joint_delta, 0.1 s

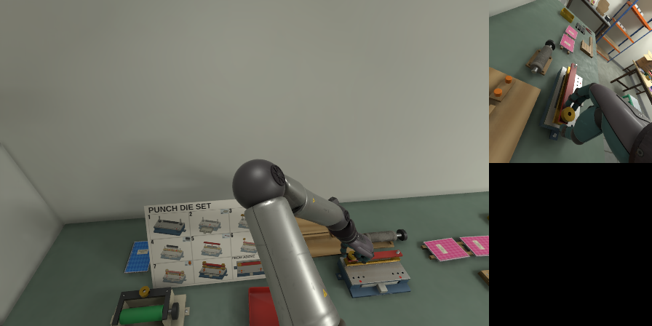R joints -17 59 -51 108 14 24 73, 433 -270 103, 0 1 -100, -18 -98 -1, 36, tips 16 22 124, 24 73 125, 6 72 125, -10 42 59, -22 40 53. Torso joints 766. Base. Camera 29 146 846, 79 -8 -61, -10 -100 0

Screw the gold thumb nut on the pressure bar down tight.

R634384634599352216259501t500500500i500499500m501501500r500500502l501499504 B500500500
